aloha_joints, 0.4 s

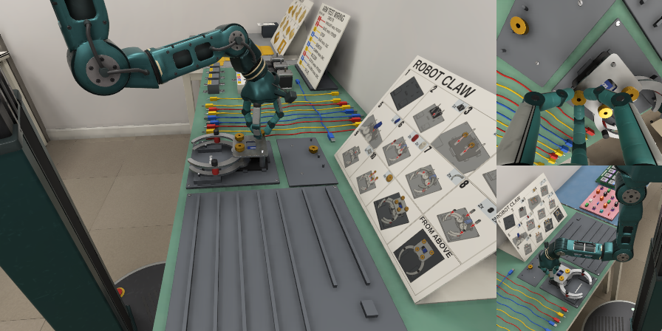R joints 1 -7 105 -11 -60 -162, 407 -22 69, 0 0 -100, -96 28 0, 19, tips 0 -18 151, 15 9 151, -16 9 151. Torso joints 811. Base. Camera 17 -581 446, 43 69 -58, 84 -54 -2
[0.011, -0.115, 1.832, -0.200, -1.049, -2.829, 0.13, 0.000, -0.018, 0.151, 0.015, 0.009, 0.151, -0.016, 0.009, 0.151, 0.811, 0.000, 0.000, 0.000]

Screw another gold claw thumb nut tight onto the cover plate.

[-0.136, 0.004, 1.709, -0.657, -1.486, -1.901, 0.02, 0.000, 0.000, 0.141, -0.008, -0.005, 0.135, 0.009, -0.005, 0.135, 0.811, 0.000, 0.000, 0.000]
